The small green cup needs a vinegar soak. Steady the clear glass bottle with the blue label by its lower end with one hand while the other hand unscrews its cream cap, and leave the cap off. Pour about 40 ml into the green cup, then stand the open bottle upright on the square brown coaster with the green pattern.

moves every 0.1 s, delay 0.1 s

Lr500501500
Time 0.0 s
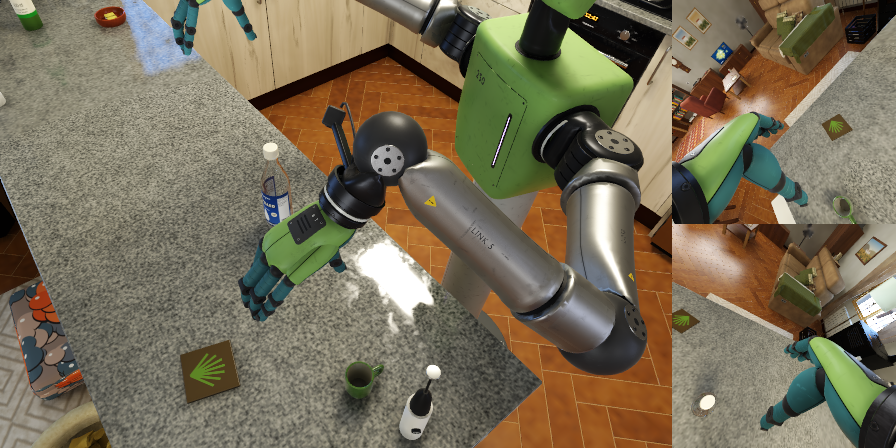C550 R448607447501600499408501461096t515488623i521606624m504606625r487607622l472604602e494604526 L487625333500600500592500539096t515512623i521394624m504394625r487393622l472396602e576624315

R500505502498500499500 L499500504500503500500t500494501i500506501m500506500r500506500l500504502
R500514504495499497500 L498501509500506500500t500489501i500511501m500512500r500512500l500509504
R500524507491499496500 L497502515500510500500t500488501i500512501m500512500r500512500
R501530508488499494500 L497502519500514500500t500487500i500512500m500512500r500512500
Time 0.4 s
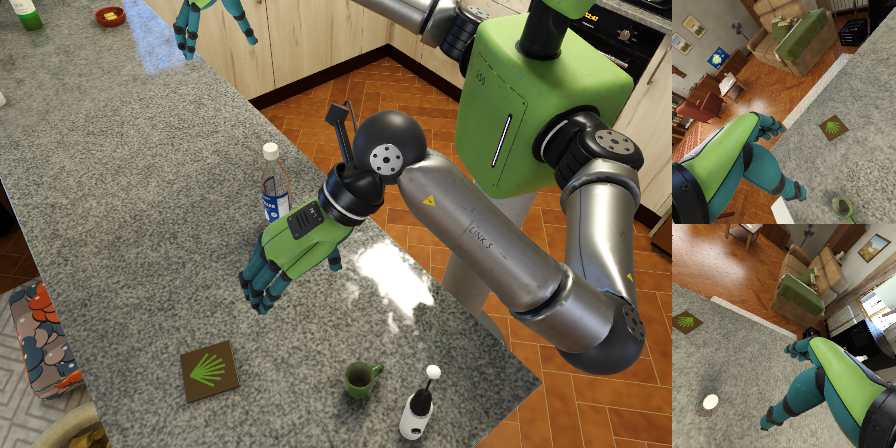C550 R448611447504600494408501460096t515488623i521606624m504606625r487607622l472604602e493607528 L487625336500600500594500533086t515504624i521403626m504402625r488402622l472402605e575624316

R501535510486498493500 L496502522500516500500t500488500i500511500m500512500r500512500l501505503
R501539511484498492500 L495502525500518500500t500488500i500511500m500512500r500512500l501509503
R501542512484498492500 L495503527500519500500t500493500i500503500m500502500r500506500l500510503
R501543511484498492500e515534534 L496503527500519500500t501476497i500511499m500505499r500504500l500509501
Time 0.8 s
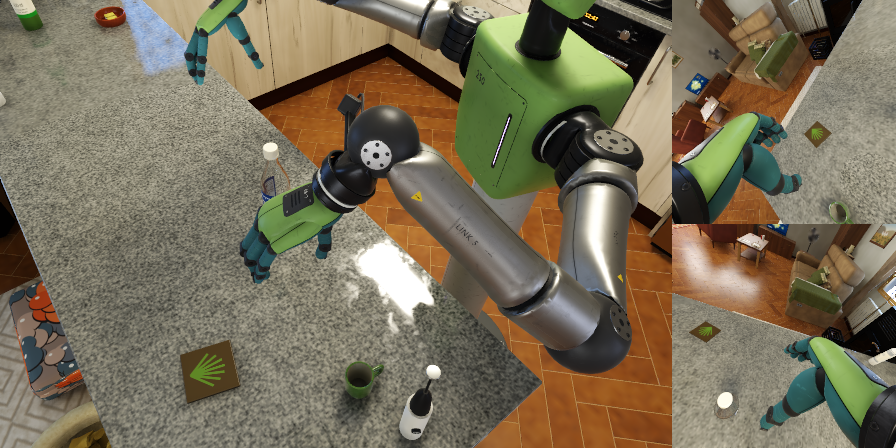C550 R449627451515595474409502458096t515488623i521606624m504606625r487607622l472604602e495621540 L485626346500600500600500509058t515490624i521417626m504417625r488417622l473411609e573625316

R501542511484498492500 L496502525501518500500t500498500i500502500m500503500
R502544512483498491500 L495502526501519500500t501485498i500510499m500508499
R501544512483498492500 L495503527500519500500t499510501i500497500m500501500
R501543511483498492500 L495503526500519500500
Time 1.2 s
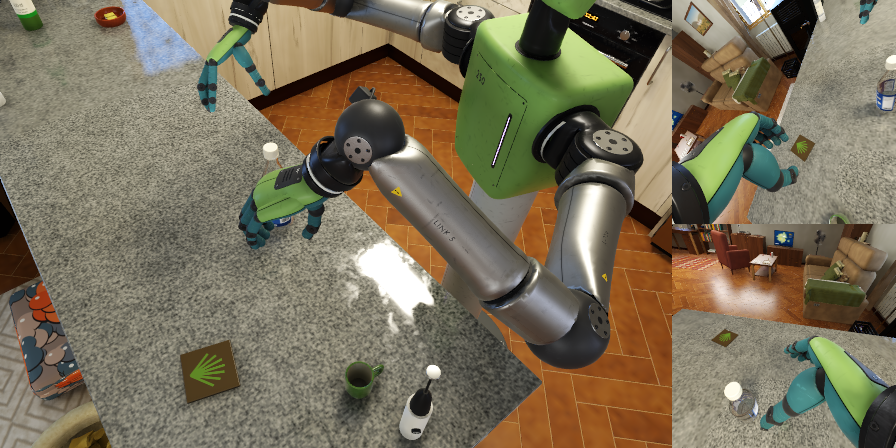C550 R450645455527584452411503455096t515488623i521606624m504606625r487607622l472604602e502636554 L483627357500600500598500480039t516477624i521424625m504422625r488419622l473417609e568627319

R502543510484498492500 L495502525500519500500
R502544510484498491500 L495503526500519500500e486500508
R501544510484498492500 L495503527501519500500
R502545509484498492500 L495503526501518500500
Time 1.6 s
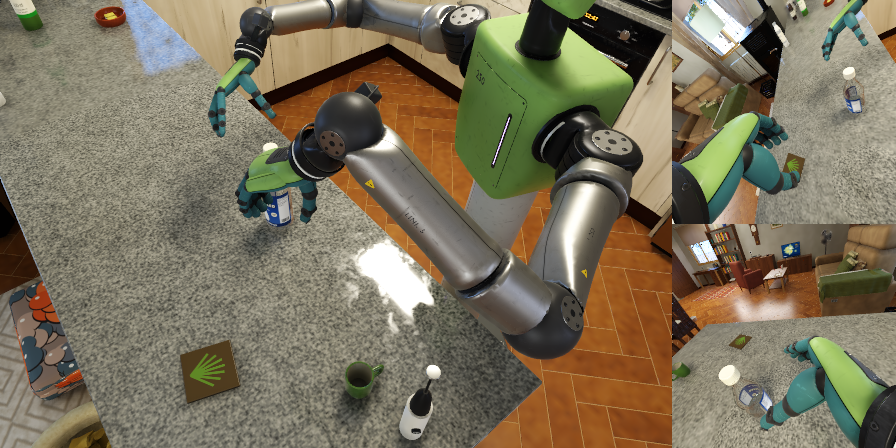C550 R451663459538566435413503451096t515488623i521606624m504606625r487607622l472604602e510648563 L480628369500600499589500453052t515486624i521420625m504420625r488419622l473417609e562628322

R503547505484498492500 L495503526500519500500
R505548499484498492500e510530498 L495503526500519500500
R507545492486499493500 L495502526500518500500
R509540488489499494500 L495502526500519500500
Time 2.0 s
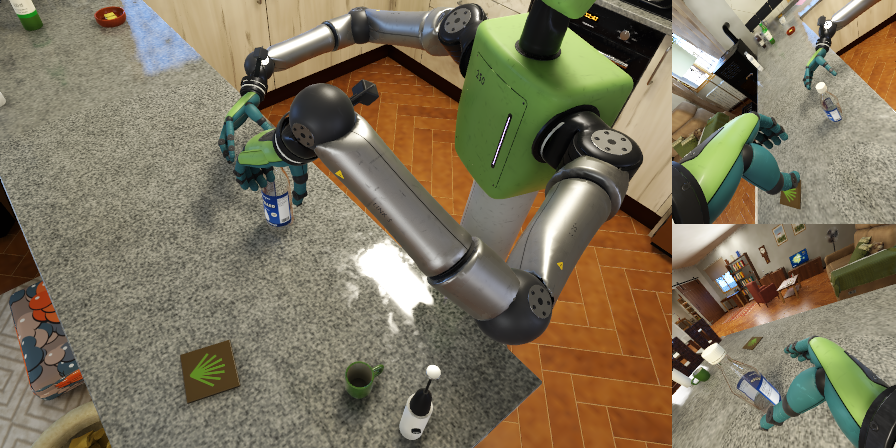C550 R453682460547544423414501449096t515488623i521606624m504606625r487607622l472604602e516660564 L478630380500600500572500431052t515486624i521420625m504420625r488419622l473417609e555629327

R508531489492499496500 L495502526500519500500
R506523491494499497500 L495503526500518500500
R503514494496500498500 L496503526500518500500
R501506497 L495503526500519500500
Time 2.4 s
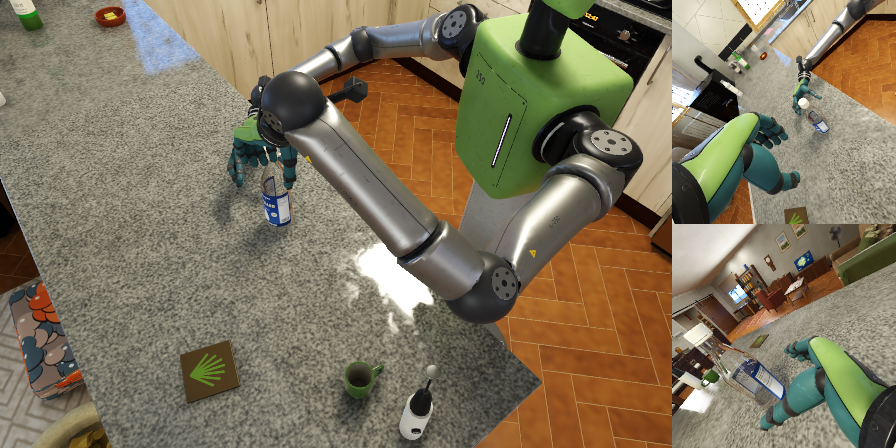C550 R456694455550531419415500448096t515488623i521606624m504606625r487607622l472604602e518671560 L476631392500600500550500413052t515486624i521420625m504420625r488419622l473417609e546630334

L495503525500519500500
L495503526500519499500
L495502526500519499500
L495502527500519500500
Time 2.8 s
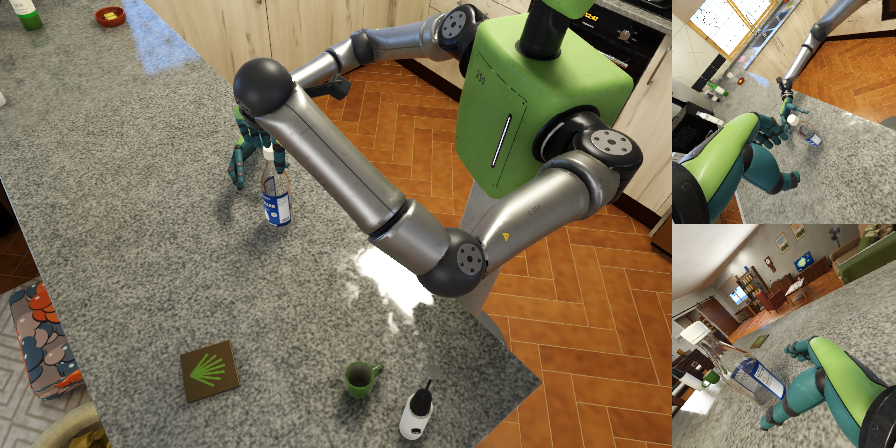C550 R456695455550531419415500448096t515488623i521606624m504606625r487607622l472604602e519673559 L474632403500600500523500403052t515486624i521420625m504420625r488419622l473417609e538630344

L495504528501518500500e485494525
L494506531500518500500e487488525
L493511537500515500500e487491527
L492518543500510500500e487500529
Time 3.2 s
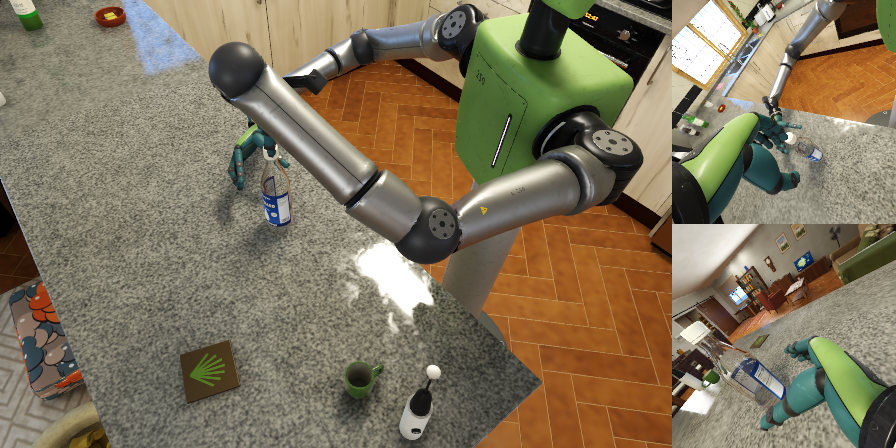C550 R456695455550531419415500448096t515488623i521606624m504606625r487607622l472604602e519673559 L471634416500600500495500400052t515486624i521420625m504420625r488419622l473417609e531626356

L492522541
L493521536500501501500
L495517528
L496513522
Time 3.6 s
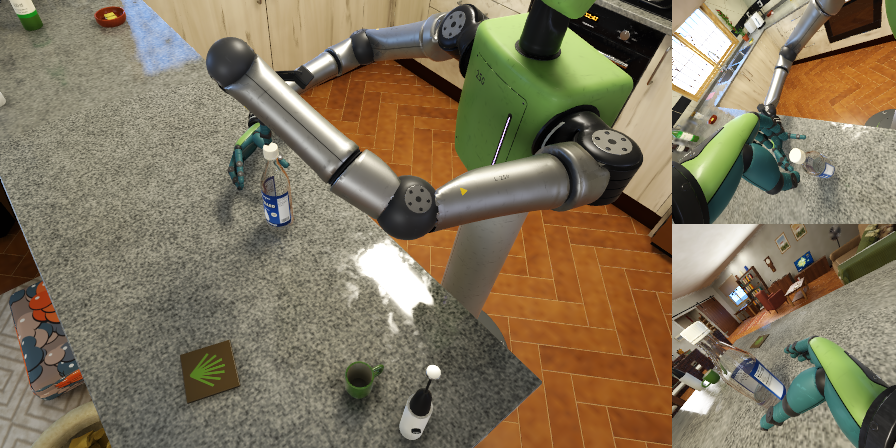C550 R456695455550531419415500448096t515488623i521606624m504606625r487607622l472604602e519673559 L468643433500600499489499401052t515486624i521420625m504420625r488419622l473417609e526628367

L498508514
hold
hold
hold
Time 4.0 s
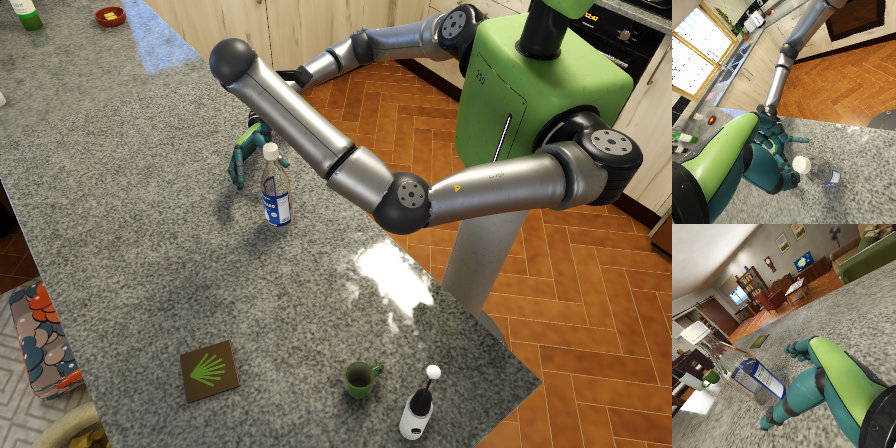C550 R456695455550531419415500448096t515488623i521606624m504606625r487607622l472604602e519673559 L467646438500600500489500401052t515486624i521420625m504420625r488419622l473417609e524630371

hold
R505504490t500503501i500497501m500497500r500497500l500498501 L499502500
R510508480t500505501i500495501m500495500r500495500l500497502 L499504499
R515511471m500495500r500495500e496507491 L499504499
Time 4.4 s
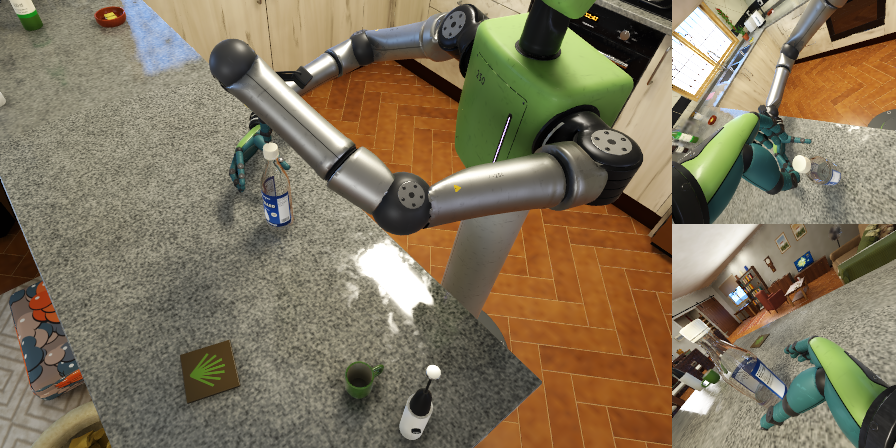C550 R458696452550531419415500448096t515489623i521604625m504605625r488605622l472603603e518673559 L467646438500600500489500401052t515486624i521420625m504420625r488419622l473417609e525630371

R517512468t500504500i500496500m500495500r500496500e495507490 L499504499
R518512468t500510502i500495501m500498500l500498501e496508489 L499504499
R518511470t500501500i500499500m500498500e496508489 L499504499
R514509477 L499503499
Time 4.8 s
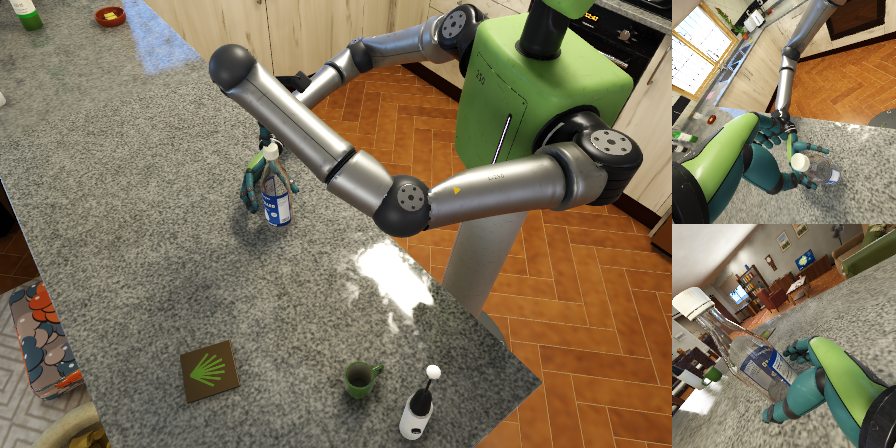C550 R465701439550531419415500448086t515498625i521598626m504600625r488600622l472600604e517677555 L466648437500600500489500401052t515486624i521420625m504420625r488419622l473417609e525631371

R510506484 L499503500
R505503492
hold
hold
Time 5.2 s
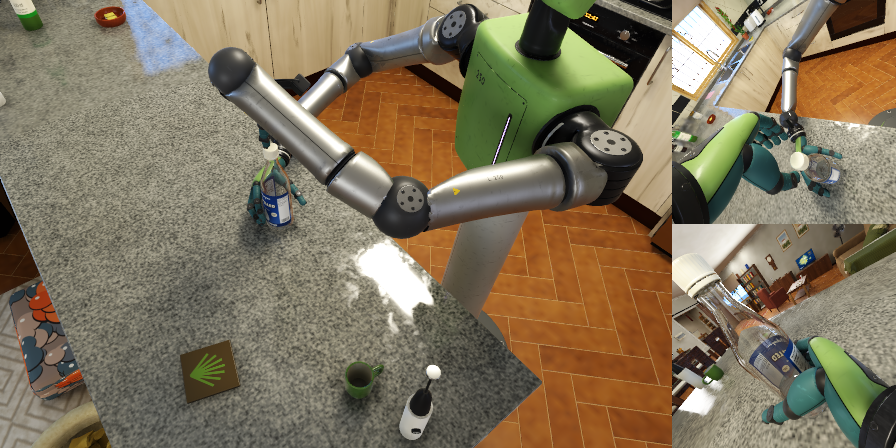C550 R469703433550531419415500448089t515495624i521599625m504599625r488600622l472600605e516679552 L466649437500600500489500401052t515486624i521420625m504420625r488419622l473417609e525632371

R500500500
Rt500503500i500497500m500497500r500497500l500501500 L500500500
Rt500506500i500495500m500495500r500495500l500499501 L500501500
Ri500495500m500495500r500495500 L500503500
Rt500505500i500495500m500495500r500495500l500496502 L500504500
Rt500506500i500495500m500495500r500495500 L500505500
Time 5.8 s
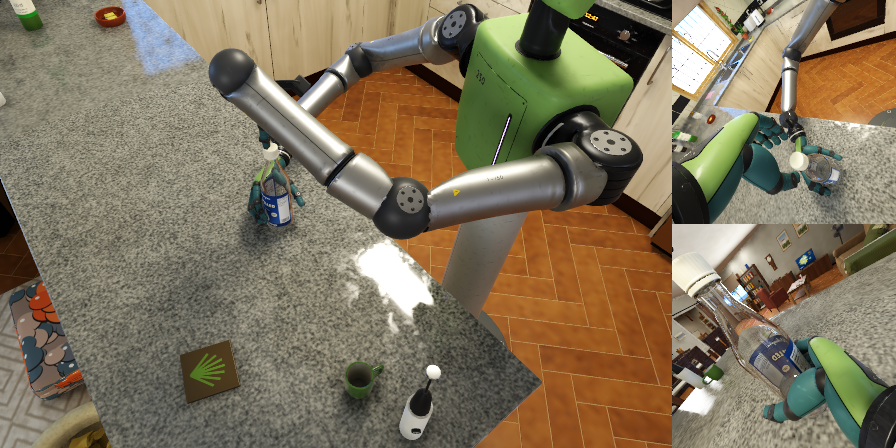C550 R469703433550531419415500448079t515500624i521594625m504594625r488595622l472599605e516679552 L466650437500600500489500401052t515486624i521420625m504420625r488419622l473417609e525632371

Ri500495500m500495500r500495500 L500505500
Rt500505500i500495500m500495500r500495500l501496502 L500505500
Rt500505500i500495500m500495500r500495500 L500506500
Rt500505500i500495500m500495500r500495500l500496502 L500507500
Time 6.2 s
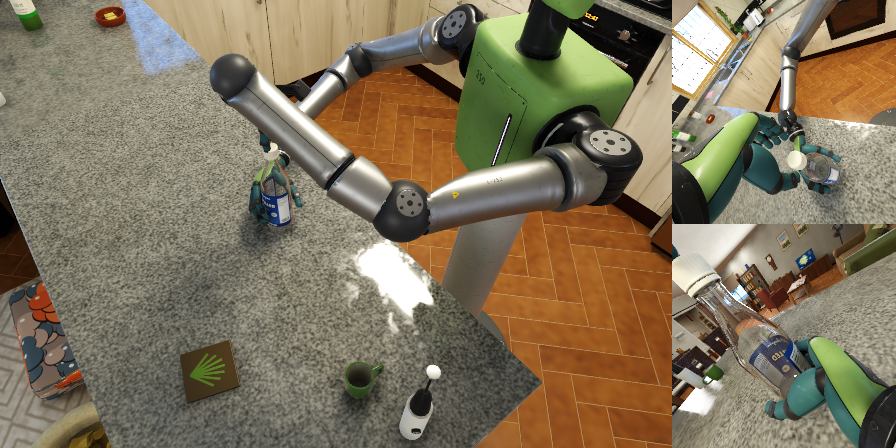C550 R469703433550531419415500448067t515506624i521587625m504588625r488589622l472595607e516679552 L466652437500600500489500401052t515486624i521420625m504420625r488419622l473417609e525633370

Rt500505500i500495500m500495500r500495500l500497501 L500507500
Rt500504500i500495500m500495500r500495500l500496501 L500507500
Rt500504500i500495500m500495500r500495500l500495501 L500507500
Rt500504500i500495500m500495500r500495500l500497500 L500507500
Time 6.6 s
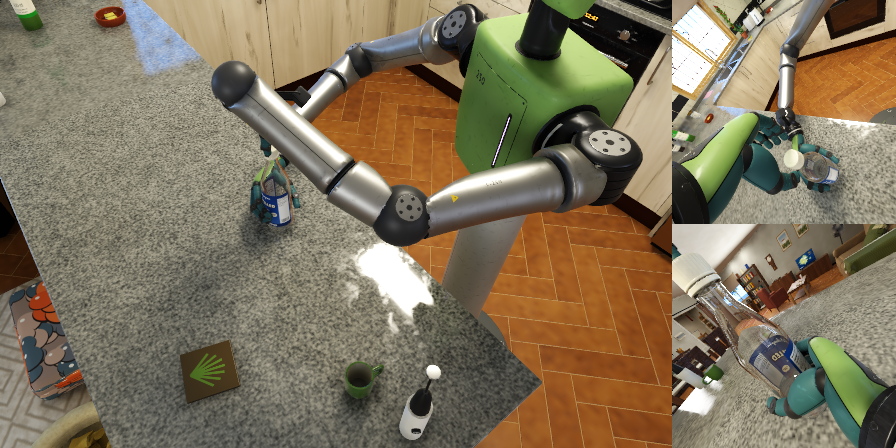C550 R469703433549531419415500448055t515512624i521581625m504582625r488583622l473588610e516679552 L466655437500600500489500401052t515486624i521420625m504420625r488419622l473417609e525635370

Rt500504500i500495500m500495500r500501500l499504499 L500507500
Rt500499500i500495500m500495500r500501500 L500507500
Ri500495500m499500500 L500506500e501501497
Rt501518498i500491499m500495499r500498500l500501500 L500506500
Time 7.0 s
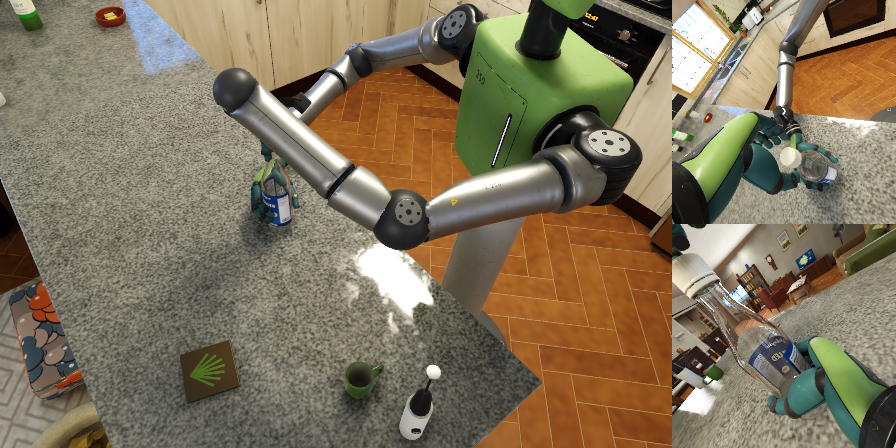C550 R469703433549531419415500448050t515512624i521576625m504578626r488582622l472589609e516679552 L466658437500600500489500401052t515486624i521420625m504420625r488419622l473417609e525637369

Rt503539490i500483496m500490497r500495499 L500505499
Rt505552480i499475492m501485495r500493499l500498501 L500505500
R499502500t504548481r500493499l500498501 L500504500
R499503501t504547481i499474492m500483495r500492499 L500504500
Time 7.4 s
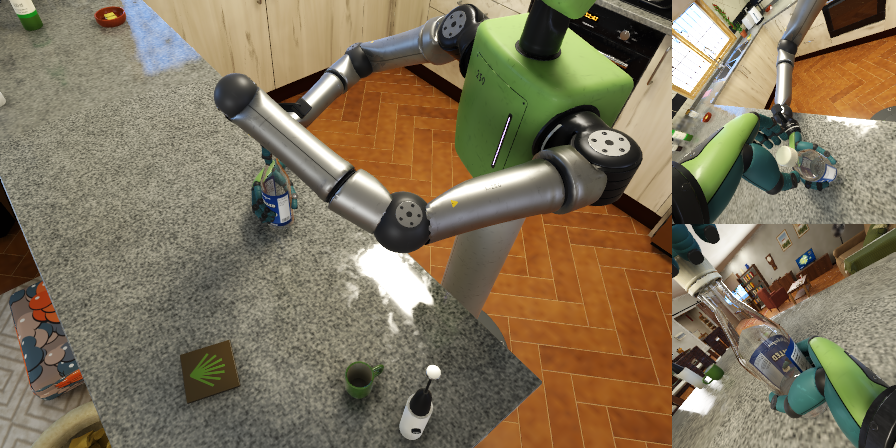C550 R469703432550531419415500448041t516519623i521573624m504576625r488581621l472589609e516679552 L466660437500600500489500401052t515486624i521420625m504420625r488419622l473417609e525638369

R499505501t504544482 L500503500
R499507501i500473493r501491499 L500503500
R499508501
R499510501
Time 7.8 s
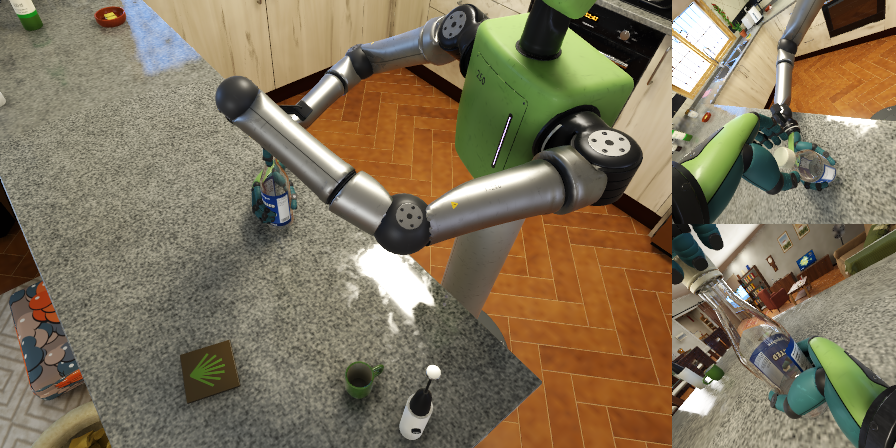C550 R469703432549530419415499448040t518520623i521573624m504575625r488580621l472587610e516680551 L466661437500600500489499401052t515486624i521420625m504420625r488419622l473417609e525639368

hold
Rt500545482i498475493
R499508502501500499500
hold
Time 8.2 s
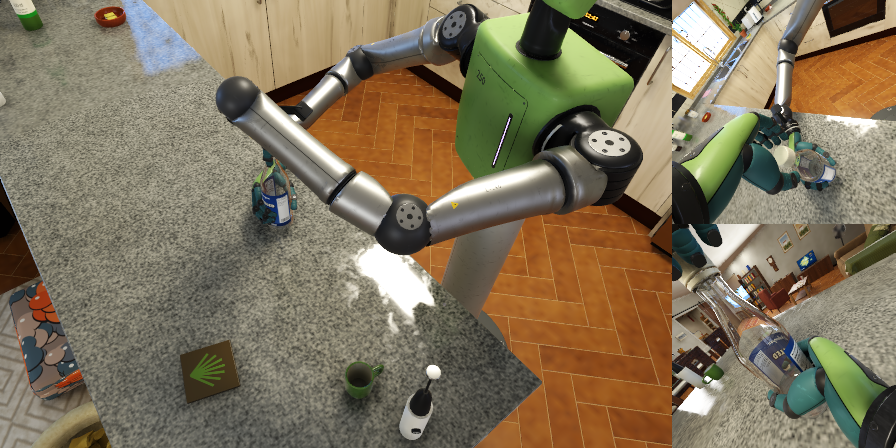C550 R469704432549531419415499448038t519520623i522572624m504574625r488580621l472587610e517680551 L466661437499600500489500401052t515486624i521420625m504420625r488419622l473417609e525639368

hold
hold
Rt498544483i498476494 L498501500
hold
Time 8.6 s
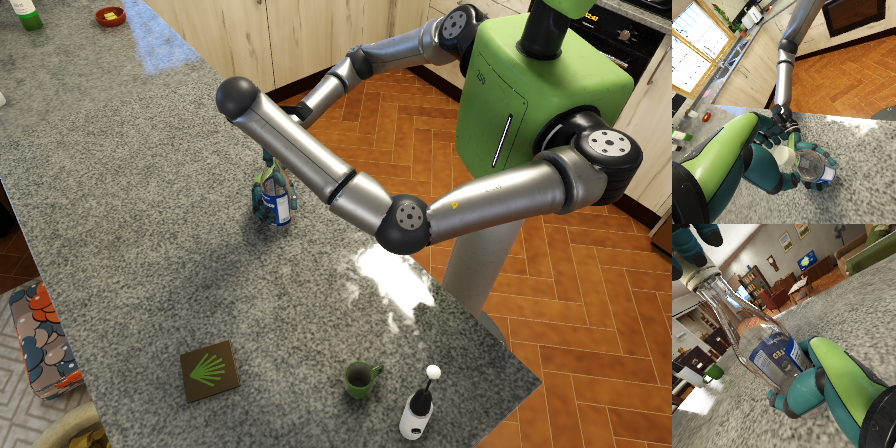C550 R469704432550531419415499448038t519520623i522572623m504574625r488580621l472587610e517680551 L466661437500600500489500401052t515486624i521420625m504420625r488419622l473417609e525639368

Rt502545482m500487496r499493499
hold
hold
L496499500t500495500i500505500m500504500r500505500l500506500
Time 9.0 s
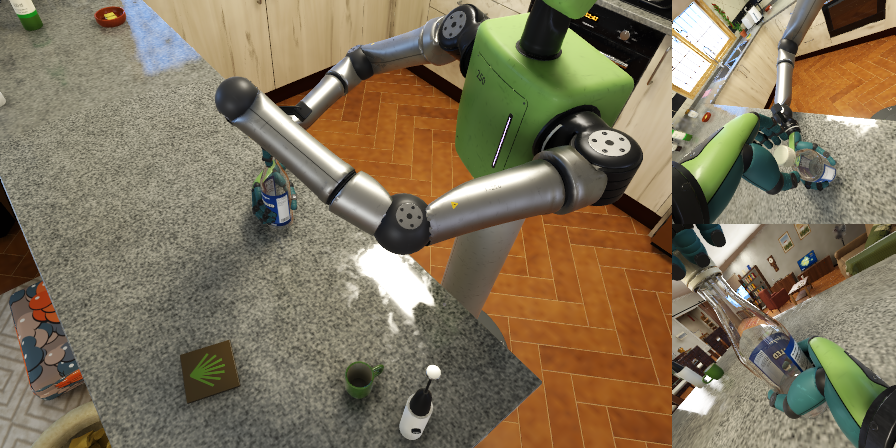C550 R469704432550531419415498448038t519520623i521572624m504574625r488580621l472587610e517680551 L466661437500600500489500401052t515486624i521420625m504420625r488419622l473417609e525639369

L494498500
L495499501t500495500i500505500m500504500r500505500l500505500
Lt500496500i500505500m500504500r500505500l500505500
Lt500496500i500504500m500504500r500505500l500505500
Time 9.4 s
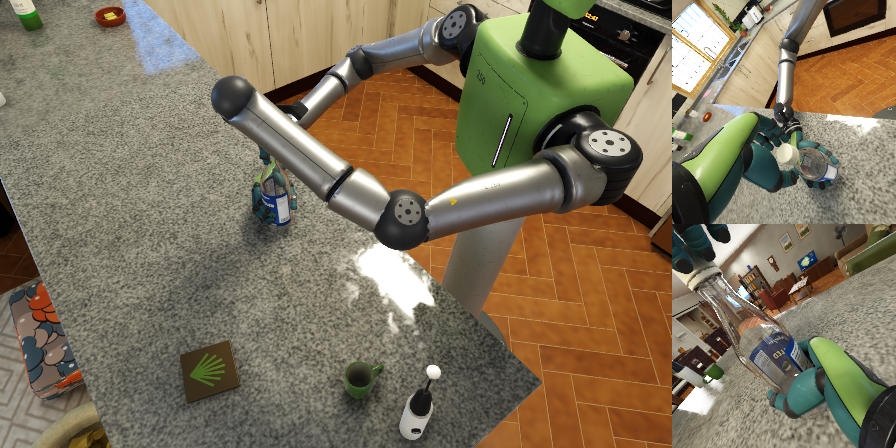C550 R469704432550531419415498447038t519520623i521572624m504574625r488580621l472587610e517680551 L464661437500600500489500401043t515482624i521425625m504424625r488424622l472423609e525638370

Lt500496500i500504500m500504500r500505500l500505500
Lt500496500i500504500m500504500r500505500l500505500
Lt500496500i500504500m500504500r500505500l500505500
Lt500495500i500504500m500504500r500505500l500505500
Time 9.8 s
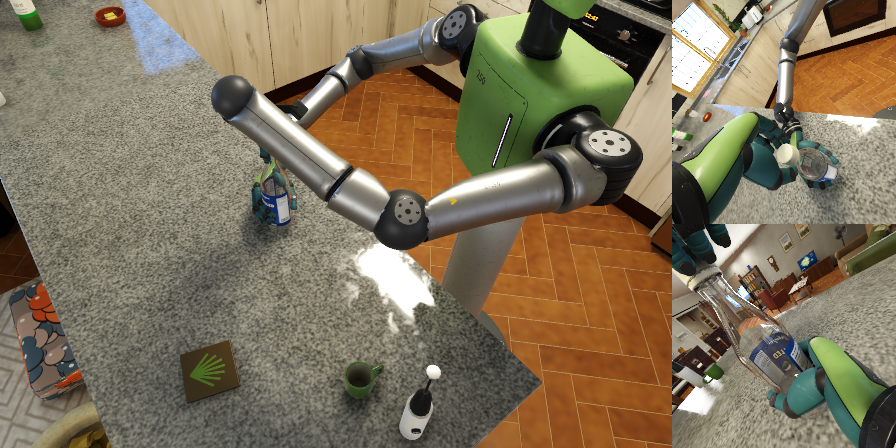C550 R469704432550531419415498447038t520520623i521572624m504574625r488580621l472587610e517680551 L464661437500600500489500401033t515477624i521430625m504429625r488431622l472430609e525638370

Lt500495500i500504500m500504500r500505500l500505500
Lt500498500i500499500m500504501r500505500l500505500
Lt500501500i500499500m500504501r500505500l500505500
Lm500504501r500505500l500505500
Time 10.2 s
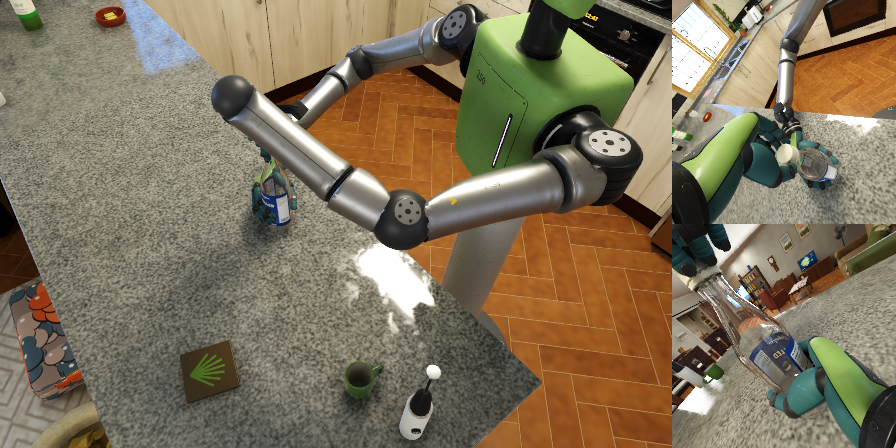C550 R469704432550531419415498447038t520520623i521572624m504574625r488580621l472587610e517680551 L464661437500600500489500401028t515475625i521431626m504434625r488437622l472436609e525638370

Lt501490498i500505499m500502499r500501500l500499500
Lt502474492i500513497m500506497r500499500
Lt503472490i499514496m500507496
Rt500545482r501493499 Lt503472490i499515496m500509497
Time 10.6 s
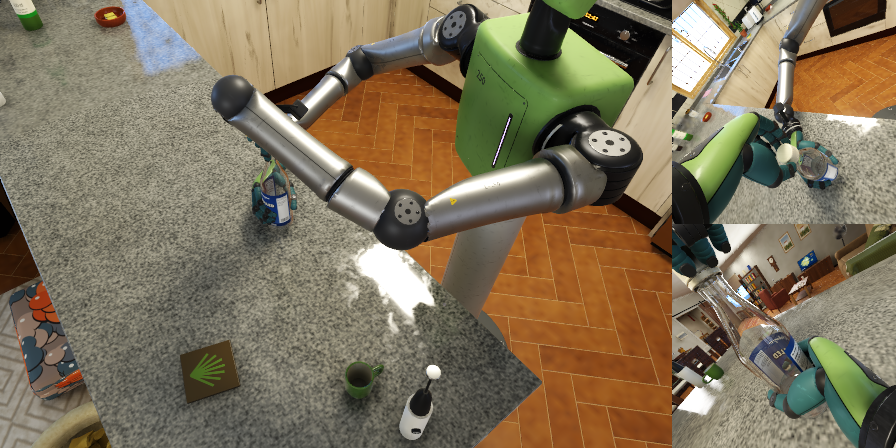C550 R469704432550531419415498447038t520520623i521572624m504574625r488580621l472587610e517680551 L464661437499600500489499401024t515472624i521432625m504435625r488439622l472436609e525638370

Lt503468487i499518494m501510496
Lt504467486i499519494m501511496
Lt504465485i499521493m501513495r500501500l500502500
hold
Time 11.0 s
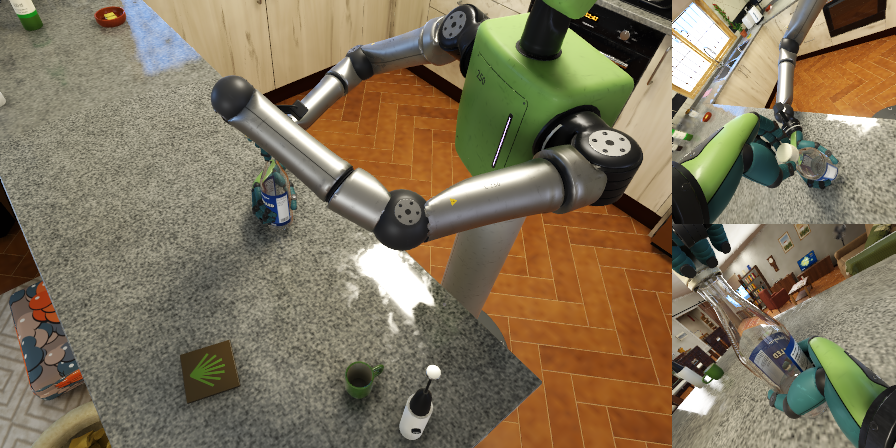C550 R469704432549531419415498448038t519520623i521572624m504574625r488580621l472587610e517680551 L464661437500600500489500401023t515471624i521432625m504434625r488438622l472436609e525638370

hold
L499500500500494499500
L499500500500488499500
L499500500500485500500
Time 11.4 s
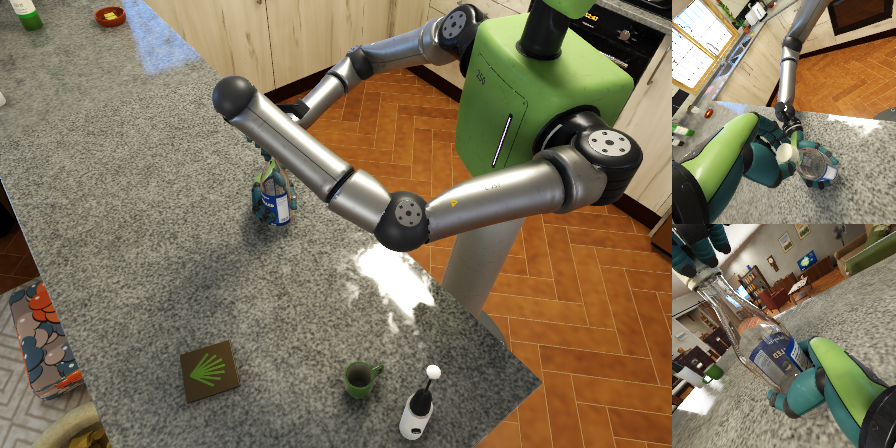C550 R469704432549531419415498448038t519520623i521572624m504574625r488580621l472587610e517680551 L464661437500600500495500400023t514471624i522433625m504435625r488439622l472438609e525638369

L499500500500485500500t507461481i499522492m501514494
L499500500500485500500t509457478i498525491m501516494
L499500500500484500500t512453474i498527489m501518492e505498486
L499500500500485500500
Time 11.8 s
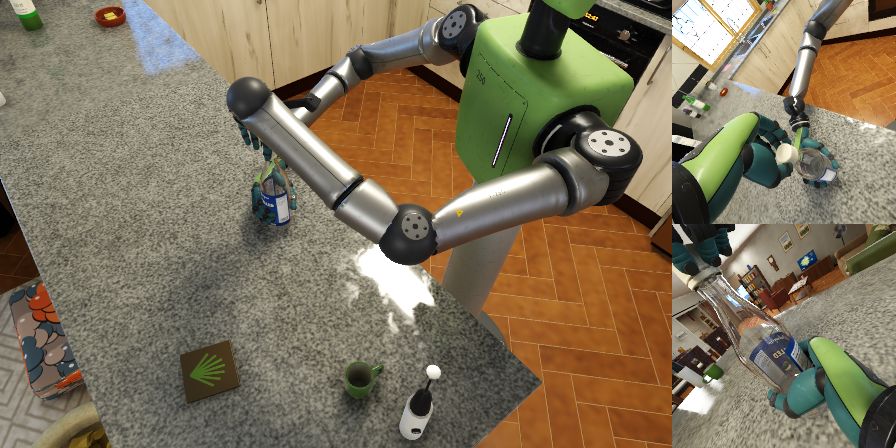C550 R469704432550531419415499447037t519521623i521572624m504574625r488580621l472587610e516680551 L465661437500600500517500401022t509470623i522433625m504434626r488439622l472438609e527640364

L499500500500485500500
L499500501500485500500t515456475
L500500501500485500500
L500500500500485500500t518456475i491526489m500519492
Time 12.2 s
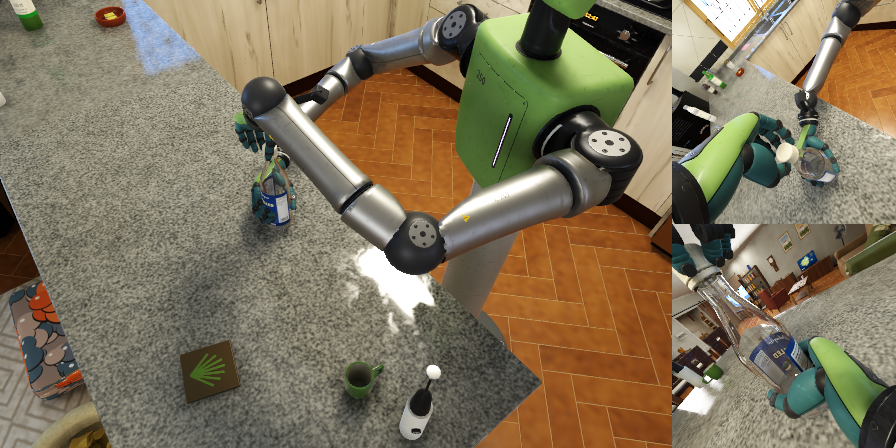C550 R469704432550531419415498448037t519521623i521572624m504574625r488580621l472587610e517680551 L464661437500600500539500408019t507468623i529436625m505434626r488439622l472438609e529639359

L499500500500485500500
L499500500499485500500t521456474i491526488
L499500500499484500500
L499500500500484500500t524456474
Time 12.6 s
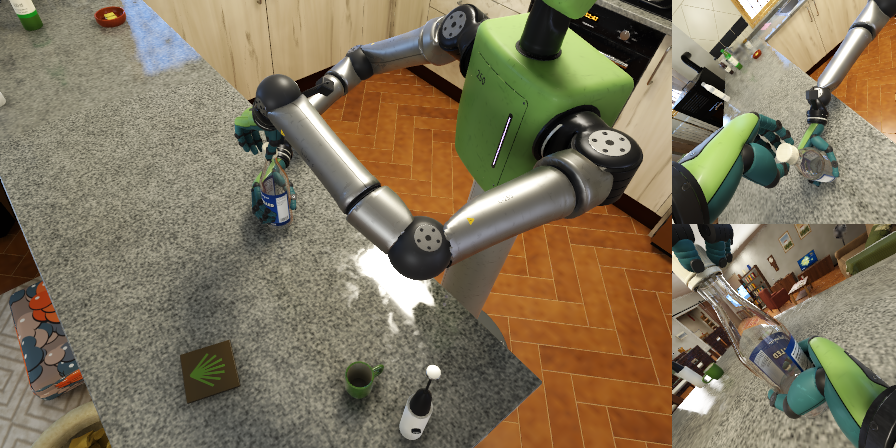C550 R469704432550531419415499447037t519521623i521572624m504574625r488580621l472587610e517680551 L465661437500600500558500418018t504467622i526436625m505434626r488439622l472438609e530638356

L499500499500484500500e502491495
L499500499499484500500
L499500499499484500500
L499500499499484500500
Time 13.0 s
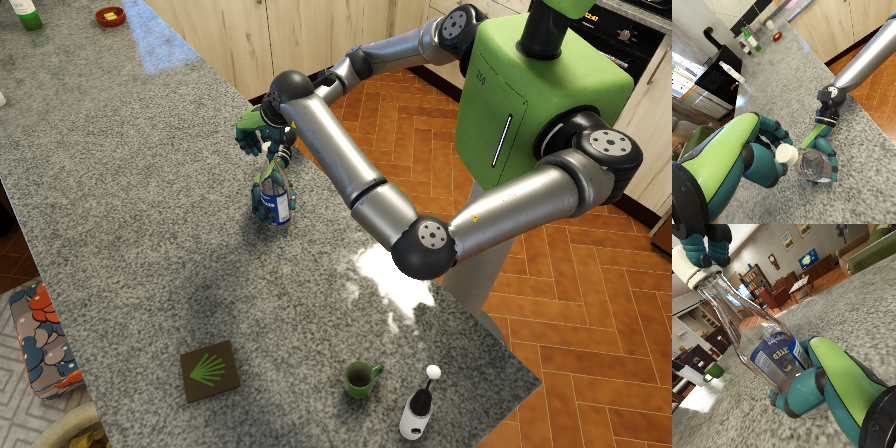C550 R469704432551531420416499446034t518523622i521571623m504572625r488579621l472588610e516680551 L464661437500600501574501433018t503467622i525435625m505434626r488439622l472438609e531635355

L499500498499484499500
L499500499499489499500
hold
hold
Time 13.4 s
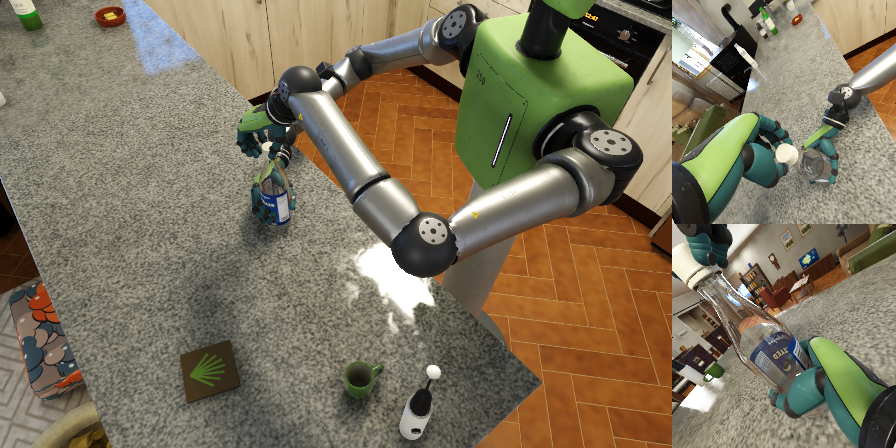C550 R469704432551531420416499446034t518523622i521571623m504572624r488579621l472588610e516680551 L464661437500600501584500446018t504467622i525435625m505434626r488439622l472438609e531634355

L500500499499493500500
L501501502500489500500t514455472i497532486m500513493
L501501503500487500500t505456474m500508495
L501501503500487499500t499458476i500534486m500504498
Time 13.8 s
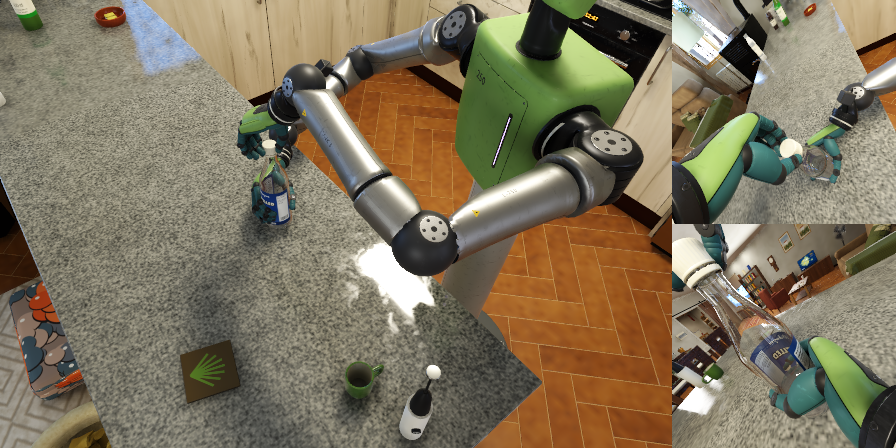C550 R469704433549531419415498448034t518522622i521570623m504572624r489579621l472588610e517680551 L464661436499600500590501456015t531466622i520429626m504445622r488439622l472438609e531633355

L501501503500487499500t495460477m500501500
L500501503500488499500t494460477
L500501503499493499500t492461478
hold
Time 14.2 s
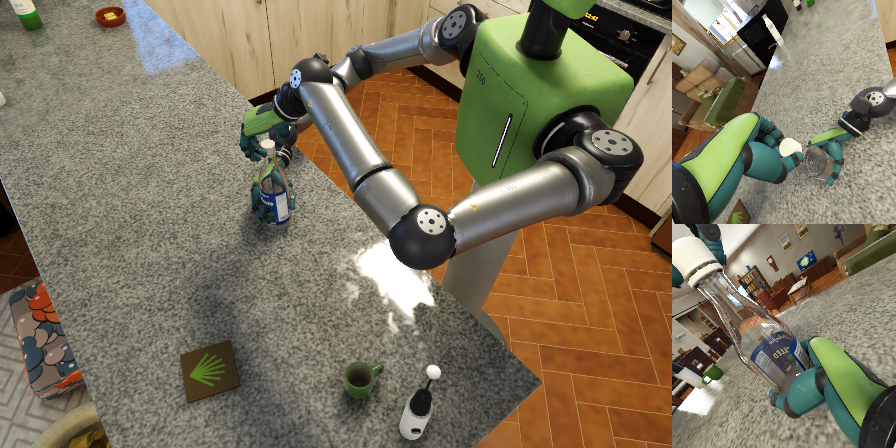C550 R468704433549530419415499448033t519523622i521570623m504572624r489579621l472588610e517680551 L464661436499600500596501473013t532465622i516429625m504445622r488439622l472438609e530631356

Lt490461478
hold
Rt502542483r499493500l500499500 L500501502500497499500t488463480i504530490m501499501
L500501502500481499500t485469485i504526491m501498501e496491510
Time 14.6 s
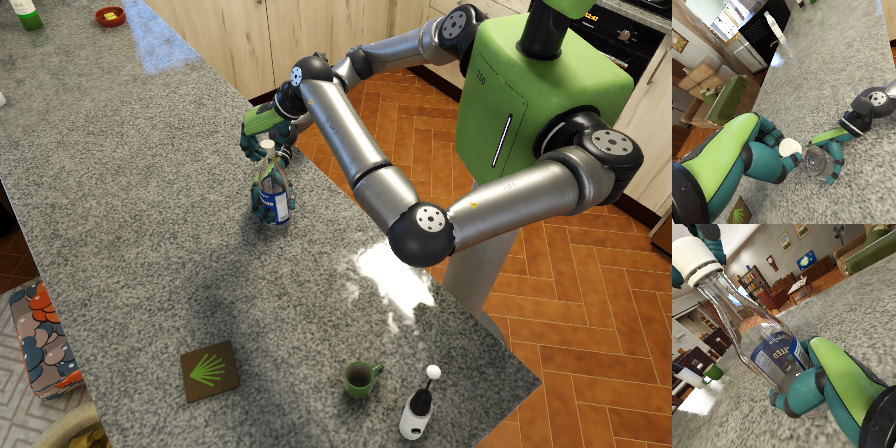C550 R468704433549530419415499448033t519523622i521570623m504571624r489579621l472588610e517680551 L464661436499600500597500475014t530465622i516429625m504445622r488439622l472438609e530631357

L500502503500465499500t483476490i503523494m501497502e491486521
L500502503500457499500t486479492i500522494e488488531
Rr500492499l500499500 L499502501500454499500t493481493i499519495e487491537
L499503501499453499500t499482494i498517495m501506498e489482540
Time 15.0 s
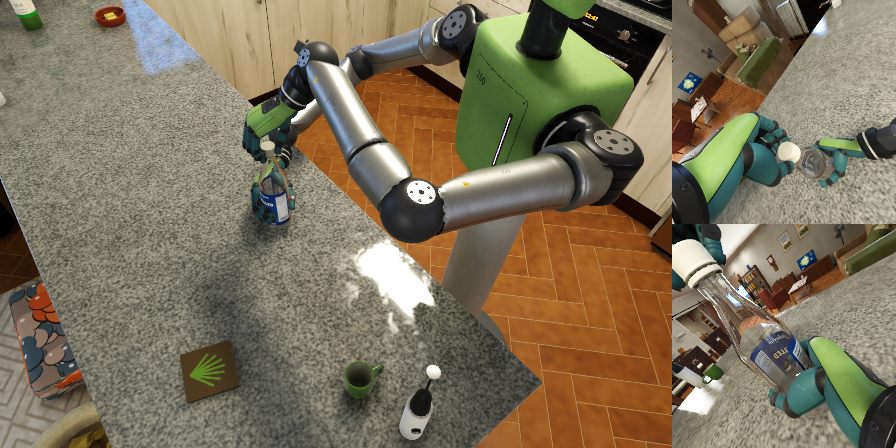C550 R468704432550531419415499448033t519523622i521570623m504571624r487578622l473587610e516680551 L464660437500600501597500526021t510469624i522431626m504436625r488439622l472438609e527626364

L500503501499454499500t505483495i498515496e494468543
L500503500499454499500t507484495i498513496m501505499e497468544
Rt501542483l500499500 L499502499499457499500t507486496i498511496m501503499e497484542
L499502500499473499500t507484496i498512496m501502500
